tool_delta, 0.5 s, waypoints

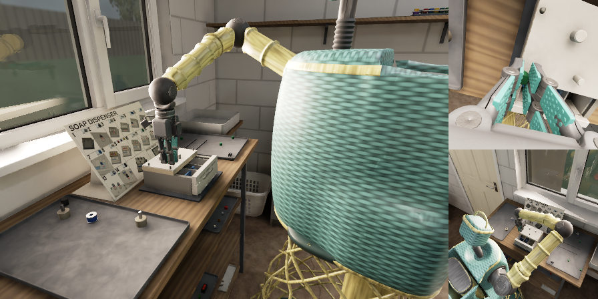R -193 360 823, 0 100 0, 33 0 94, 11. Base. Camera 1397, 0 37 93, 100 1 0

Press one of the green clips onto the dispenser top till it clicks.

R499499509500500500489 B500500500
